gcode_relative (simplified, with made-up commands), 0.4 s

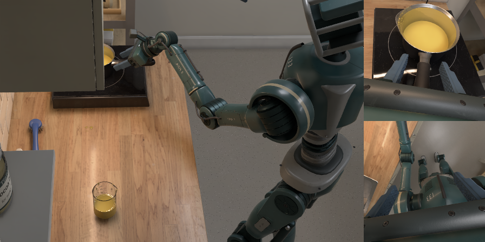R 284 51 566, 0 0 -100, 0 -100 0, 110. L 695 174 131, 69 33 -64, 43 -90 0, 63. Camera -389 1318 1468, 40 -57 -72, -77 -63 7

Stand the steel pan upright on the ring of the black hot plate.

T2 G91 G1 X-17.7 Y-8.4 Z50.4
